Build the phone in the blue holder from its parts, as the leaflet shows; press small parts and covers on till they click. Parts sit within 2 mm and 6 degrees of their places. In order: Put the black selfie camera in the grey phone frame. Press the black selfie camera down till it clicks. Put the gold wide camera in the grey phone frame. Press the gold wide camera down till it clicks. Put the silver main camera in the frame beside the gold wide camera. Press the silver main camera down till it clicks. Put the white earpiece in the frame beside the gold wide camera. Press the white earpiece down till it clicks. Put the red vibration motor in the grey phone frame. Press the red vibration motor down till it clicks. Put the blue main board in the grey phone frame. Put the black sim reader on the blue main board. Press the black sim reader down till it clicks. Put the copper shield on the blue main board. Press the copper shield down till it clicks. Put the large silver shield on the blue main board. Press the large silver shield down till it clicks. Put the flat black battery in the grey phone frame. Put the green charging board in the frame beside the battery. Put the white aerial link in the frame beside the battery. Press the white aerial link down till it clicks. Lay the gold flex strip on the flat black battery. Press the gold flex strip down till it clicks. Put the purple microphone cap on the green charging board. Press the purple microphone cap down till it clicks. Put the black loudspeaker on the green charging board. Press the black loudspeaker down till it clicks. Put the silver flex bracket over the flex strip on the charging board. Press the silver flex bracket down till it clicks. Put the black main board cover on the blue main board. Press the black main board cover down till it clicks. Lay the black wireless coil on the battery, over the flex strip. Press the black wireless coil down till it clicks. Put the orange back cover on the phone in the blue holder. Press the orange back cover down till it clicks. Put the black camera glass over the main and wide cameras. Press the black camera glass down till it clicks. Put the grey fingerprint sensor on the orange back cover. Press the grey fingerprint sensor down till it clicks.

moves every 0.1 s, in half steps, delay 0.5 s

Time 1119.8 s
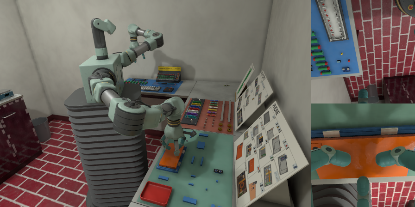C525 R515651436500600500419500441038t500473632i523514632m477513632e475573381 L452583664500600500505500400142t500582647i571459647m429459647e499541616

R612502440500532498500e557506544
R604504445498528498500t500499500
R591506452498524498500
R562512466
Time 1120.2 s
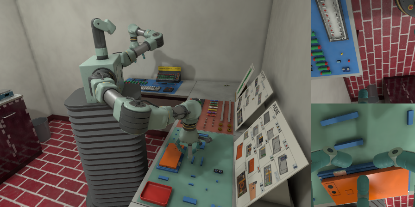C525 R530651428499600500410499455032t500475631i520512631m479512631e480573384 L452583664500600500505500400142t500582647i571459647m429459647e499541616

R535520480
R511516491
R502508498
hold
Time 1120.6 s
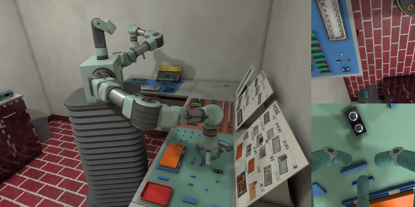C525 R552652417499600501403500476034t500475633i522513632m478513632e489574391 L452583664500600500505500400142t500582647i571459647m429459647e499541616

hold
hold
hold
hold
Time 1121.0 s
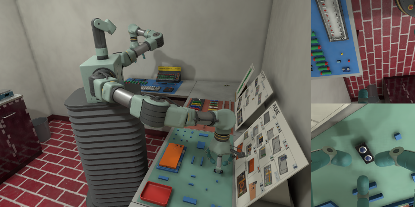C525 R561655412500600500402500482035t500475633i522513632m478513633e495576396 L452583664500600500505500400142t500582647i571459647m429459647e498541616

R498496500
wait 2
R498508502
R498518502
R498524502500502500500
R498522502
R498516502
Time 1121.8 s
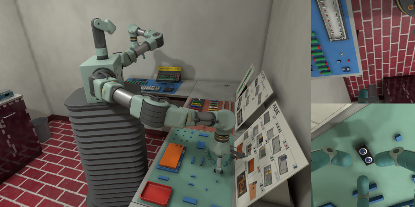C525 R561655412500600500402500482035t500475633i522513632m478513633e495576396 L452583664500600500505500400142t500582647i571459647m429459647e498541616

R498512500
R498504500
hold
hold
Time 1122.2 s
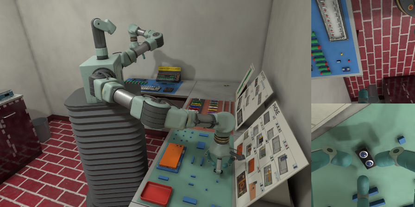C525 R561659412500600500402500482035t500475633i522513632m478513633e495577396 L452583664500600500505500400142t500582647i571459647m429459647e498541616

hold
hold
R496500498
hold
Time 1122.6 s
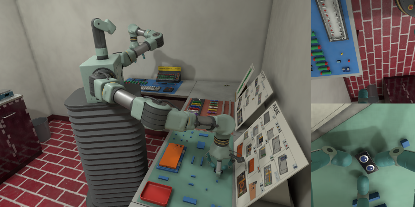C525 R561661412500600500401500483035t500475633i522513632m478513633e495579397 L452583664500600500505500400142t500582647i571459647m429459647e499541616

hold
R498496500
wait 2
Rt500506500i496498500m504498500
hold
Ri496498500m504498500
Rt500503500i496497500m504497500
Rt500503500i496497500m504497500
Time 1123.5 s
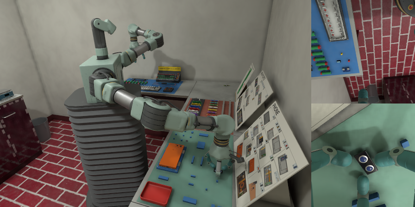C525 R561661412500600500402500483035t500475633i522513632m478513633e495579397 L452583664500600500505500400142t500582647i571459647m429459647e498541616

Rt500503500i496497500m504497500
Rt500498500i500500499m505498500
R498500500i500500499m505498499
Rm506498499
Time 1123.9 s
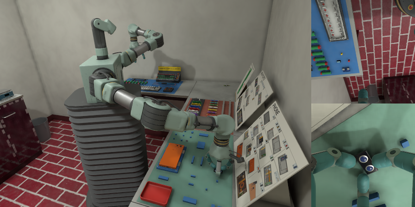C525 R561661412500600500402500483025t500480633i518511632m482511633e495579397 L452583664500600500505500400142t500582647i571459647m429459647e498541616

Rt500502499i498499499m502500498
Ri497499499m502500498
hold
hold
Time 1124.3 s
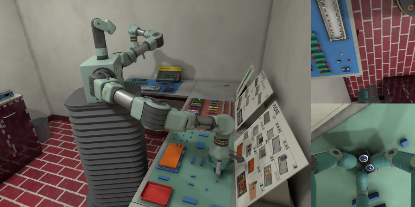C525 R561661412500600500402500483022t500481633i517510633m485507633e495579397 L452583664500600500505500400142t500582647i571459647m429459647e498541616

hold
Ri497498499
R498496500
R498494500
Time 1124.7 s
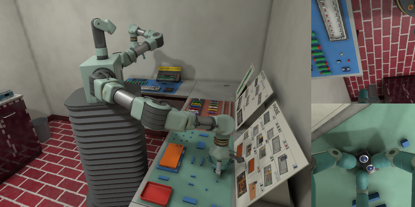C525 R561661412500600500401500483021t500481632i518510632m486506632e495579397 L452583664500600500505500400142t500582647i571459647m429459647e499541616

R498492500
R498490500
R498488500
R498488500
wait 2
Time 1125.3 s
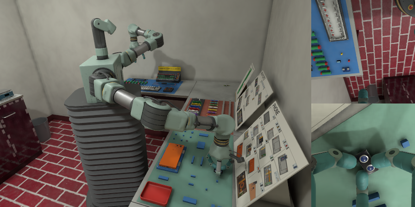C525 R561661412500600500402500483021t500481632i518510633m486506632e495579397 L452583664500600500505500400142t500582647i571459647m429459647e499541616

hold
R496482502
R490466507
R472456528498500500500
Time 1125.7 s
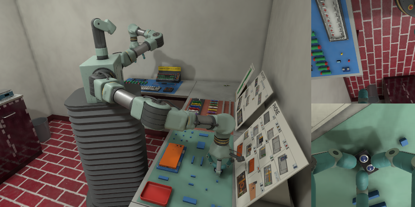C525 R561660412500600500402500483020t500481632i518510633m486506632e495578397 L452583664500600500505500400142t500582647i571459647m429459647e499541616

R448460554496500500500
R425472579494502500500
R412484594492502503500
R405494601492502503500
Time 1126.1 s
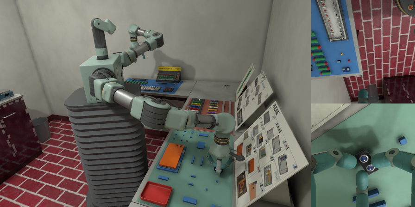C525 R561658412500600500402500483020t500481632i518510633m486506632e495578397 L452583664500600500505500400142t500582647i571459647m429459647e498541616

R403498605492502503500
R403498605492502503500
R403498603492502503500
R409498597
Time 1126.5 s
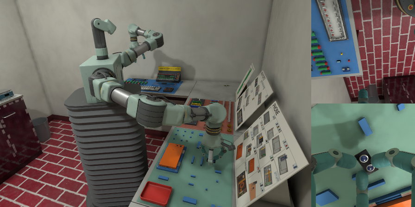C525 R552652421500600497401500483020t500481632i518510633m486506632e492574393 L452583664500600500505500400142t500582647i571459647m429459647e498541616

R418500586494500500500
R440506564
R461512541
R479512519
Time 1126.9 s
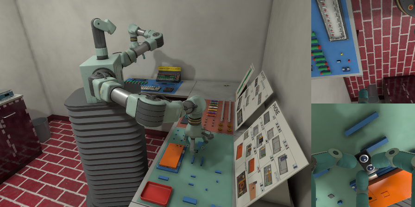C525 R536652439499600492401498484020t500481632i518510633m486506632e491573393 L452583664500600500505500400142t500582647i571459647m429459647e499541616

hold
R496500500502500502500
hold
hold
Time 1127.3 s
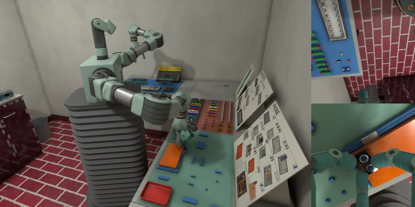C525 R523653453499599489401497485020t500481632i518510633m486506632e496575397 L452583664500600500505500400142t500582647i571459647m429459647e499541616

hold
hold
hold
hold
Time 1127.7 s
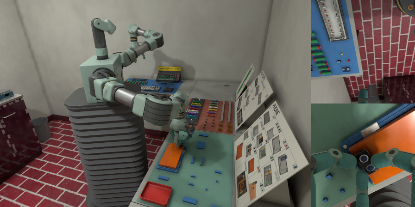C525 R522654455498599489401497485020t500481632i518510633m486506632e497576399 L452583664500600500505500400142t500582647i571459647m429459647e499541616

R498500498
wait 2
R500504498498500500500
R500508498
R498510500
R498508500498500498500
hold
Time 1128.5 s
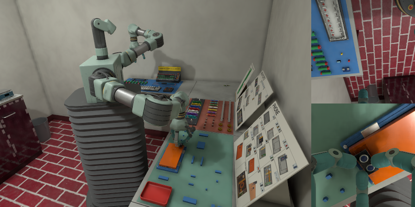C525 R522654455498599489401496485020t500481632i518510633m486506632e497576398 L452583664500600500505500400142t500582647i571459647m429459647e499541616

hold
hold
R498498498500500502500
R498500498
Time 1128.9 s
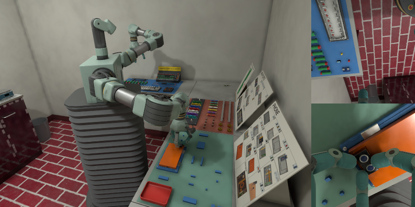C525 R522656454498599489401496485020t500481632i518510633m486506632e497577399 L452583664500600500505500400142t500582647i571459647m429459647e499541616

R498502498502500502500
hold
hold
hold
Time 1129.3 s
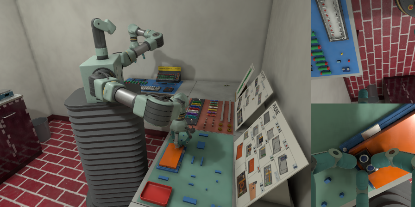C525 R522656455498599488401497485020t500481632i518510633m486506632e498577399 L452583664500600500505500400142t500582647i571459647m429459647e499541616

Rt500499500i498499499m500502500
Rt500497500i501501499m496504500
Rt500495501i502502500m494505501
R498500500i503502500m494505501
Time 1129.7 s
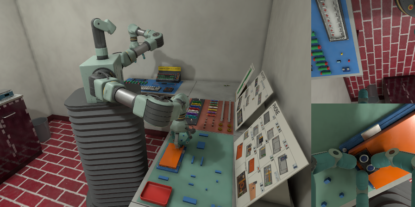C525 R522657455497599489401496485020t500481632i518510633m486506632e498577399 L452583664500600500505500400142t500582647i571459647m429459647e499541616

Rt500496501i502501500m494504501
Rm495504501
Rm497502501
hold
hold
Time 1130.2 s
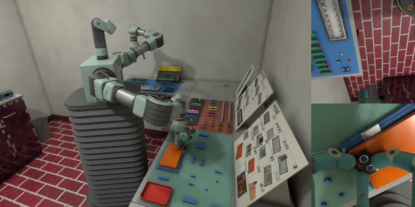C525 R522657454497599489401496485024t500479632i518511632m484509632e498578399 L452583664500600500505500400142t500582647i571459647m429459647e499541616

R498490498
R498482498t500504500i497498500m502499501
R498482498502500500500t500505500i496498500m503498501
R498488496504500498500t500505500i496498500m504497500
R498494496506500498500t500504500i496498500m504497500
R498498494506500498500t500503500i496498500m505497500
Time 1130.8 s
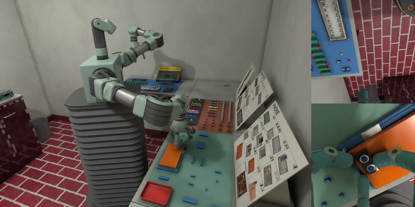C525 R522657455497599489401496485031t500476632i520512632m480512632e498578399 L452583664500600500505500400142t500582647i571459647m429459647e499541616

R498498494506500500500t500503500i496497500m505497500
R498498494506500500500t500504500i496497500m505497500
R498498496508500499500t500504500i496497500m505497500
R496498496508500497500t500504500i496498500m505497500
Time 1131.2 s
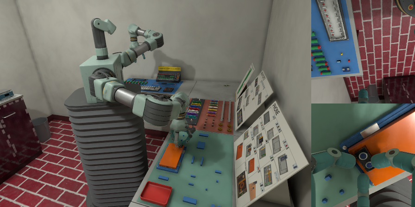C525 R522655454497599489401496485025t500481633i517510632m482511633e497577398 L452583664500600500505500400142t500582647i571459647m429459647e499541616

R496498496508500497500t500504500i496498500m505497500
R496498496506500498500t500505500i495498500m505497500
R498498496506500498500t500505500i496498500m505497499
R498498494506500500500t500505500i495497500
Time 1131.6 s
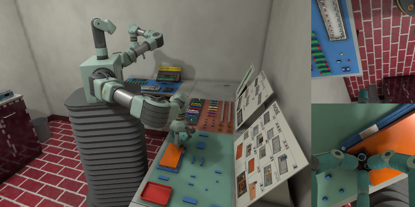C525 R522655454498600493401497484014t500484633i513507633m487507633e495577396 L452583664500600500505500400142t500582647i571459647m429459647e499541616

R498502496t500501499i499499499m502499498
R498508498t500503498i496498497m505497497
R498512498i496497496
R498514498
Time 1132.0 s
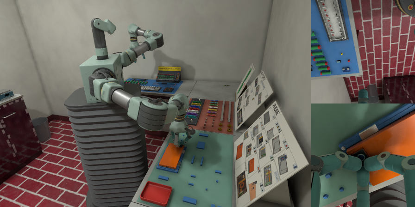C525 R521655453500600497401499484003t500490633i508505633m493504633e492578394 L452583664500600500505500400142t500582647i571459647m429459647e499541616

R498516498
R498520498t500505497i493496495m507496495
R498520498500500500500t500506496i491495494m510495494
R498520498
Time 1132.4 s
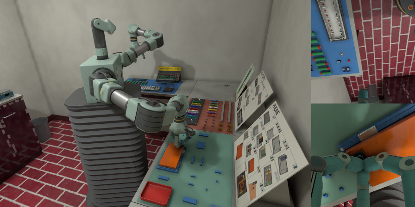C525 R521655453500600500401500484000t500492633i507504633m493504634e491578393 L452583664500600500505500400142t500582647i571459647m429459647e499541616

hold
Rm509495495
R498510496t500505498
R498500496
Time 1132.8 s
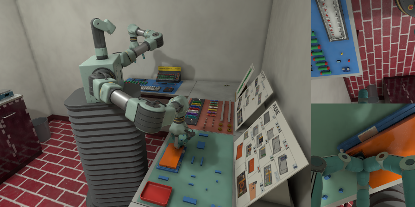C525 R521656453500600500401500484000t500493632i507504632m494503633e491579393 L451583664500600500505500400142t500582647i571459647m429459647e499541616

R498492496
R498484496
R498476498
R496468498
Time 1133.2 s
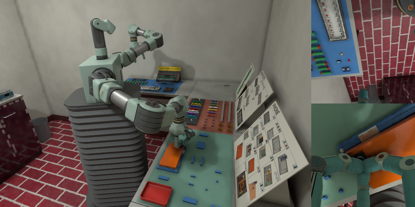C525 R521657453500600500401500484000t500493631i507503631m495503631e491579393 L452583664500600500505500400142t500582647i571459647m429459647e499541616

R496466500
R498468500
R500478500
Rt500502499i496498498m504498497
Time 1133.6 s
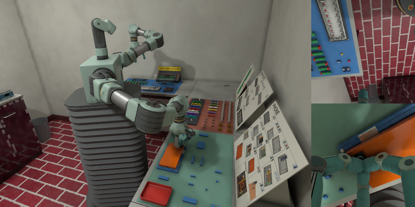C525 R522655453500600500401500484000t500493632i506503633m495503633e491579392 L452583664500600500505500400142t500582647i571459647m429459647e499541616

hold
Rt500502499i497498498
Rm504498497
R498498502t500501498
